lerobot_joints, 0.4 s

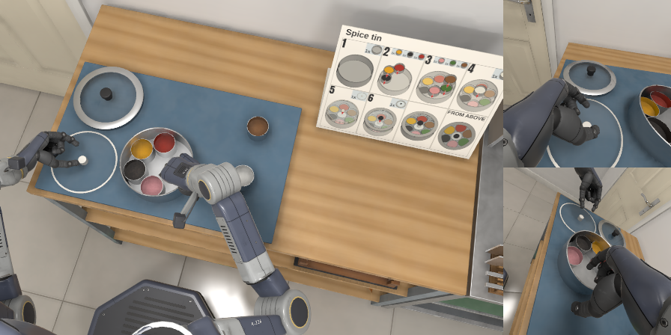R joints 49 47 -71 103 67 -80 -28, 439 -92 117, 0 1 -100, 36 93 1, 44, tips 15 6 124, 15 87 126, 6 43 74, -10 40 66, -22 39 59. L joints 65 0 -41 110 39 -70 11, 474 206 83, 23 -65 -72, -94 -34 0, 22, tips 15 -21 125, 15 -73 126, 6 -43 75, -9 -40 66, -22 -39 60. Torso joints 643. Base. Camera 164 -326 1212, 31 7 -95, 23 -97 0
{"right_j1.pos": 48.8, "right_j2.pos": 46.7, "right_j3.pos": -70.7, "right_j4.pos": 103.4, "right_j5.pos": 67.0, "right_j6.pos": -80.4, "right_j7.pos": -28.5, "right_grip.pos": 46, "right_thumb_x.pos": 15.2, "right_thumb_y.pos": 5.8, "right_thumb_z.pos": 124.4, "right_index_x.pos": 15.0, "right_index_y.pos": 87.0, "right_index_z.pos": 125.6, "right_middle_x.pos": 6.3, "right_middle_y.pos": 43.4, "right_middle_z.pos": 73.9, "right_ring_x.pos": -9.8, "right_ring_y.pos": 40.4, "right_ring_z.pos": 65.7, "right_little_x.pos": -21.5, "right_little_y.pos": 39.0, "right_little_z.pos": 59.0, "left_j1.pos": 64.9, "left_j2.pos": -0.4, "left_j3.pos": -40.8, "left_j4.pos": 109.8, "left_j5.pos": 39.2, "left_j6.pos": -70.4, "left_j7.pos": 11.0, "left_grip.pos": 23, "left_thumb_x.pos": 15.0, "left_thumb_y.pos": -21.1, "left_thumb_z.pos": 124.9, "left_index_x.pos": 15.2, "left_index_y.pos": -72.6, "left_index_z.pos": 125.7, "left_middle_x.pos": 6.3, "left_middle_y.pos": -43.3, "left_middle_z.pos": 74.5, "left_ring_x.pos": -9.5, "left_ring_y.pos": -39.9, "left_ring_z.pos": 65.5, "left_little_x.pos": -21.5, "left_little_y.pos": -39.1, "left_little_z.pos": 60.1, "t1.pos": 643.4, "forward.pos": 0.0, "left.pos": 0.0, "turn_left.pos": 0.0}

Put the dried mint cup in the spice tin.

{"right_j1.pos": 63.6, "right_j2.pos": 41.6, "right_j3.pos": -71.6, "right_j4.pos": 108.7, "right_j5.pos": 60.3, "right_j6.pos": -82.0, "right_j7.pos": -24.0, "right_grip.pos": 46, "right_thumb_x.pos": 15.1, "right_thumb_y.pos": 5.9, "right_thumb_z.pos": 124.5, "right_index_x.pos": 15.0, "right_index_y.pos": 87.2, "right_index_z.pos": 125.6, "right_middle_x.pos": 6.3, "right_middle_y.pos": 43.4, "right_middle_z.pos": 73.3, "right_ring_x.pos": -9.8, "right_ring_y.pos": 40.5, "right_ring_z.pos": 65.4, "right_little_x.pos": -21.3, "right_little_y.pos": 39.0, "right_little_z.pos": 59.1, "left_j1.pos": 64.9, "left_j2.pos": -0.3, "left_j3.pos": -40.9, "left_j4.pos": 109.7, "left_j5.pos": 39.2, "left_j6.pos": -70.4, "left_j7.pos": 11.2, "left_grip.pos": 22, "left_thumb_x.pos": 15.2, "left_thumb_y.pos": -21.1, "left_thumb_z.pos": 124.9, "left_index_x.pos": 15.0, "left_index_y.pos": -71.8, "left_index_z.pos": 124.9, "left_middle_x.pos": 6.1, "left_middle_y.pos": -43.4, "left_middle_z.pos": 74.5, "left_ring_x.pos": -9.6, "left_ring_y.pos": -40.7, "left_ring_z.pos": 66.0, "left_little_x.pos": -20.8, "left_little_y.pos": -39.4, "left_little_z.pos": 59.7, "t1.pos": 643.1, "forward.pos": 0.0, "left.pos": 0.0, "turn_left.pos": 0.0}
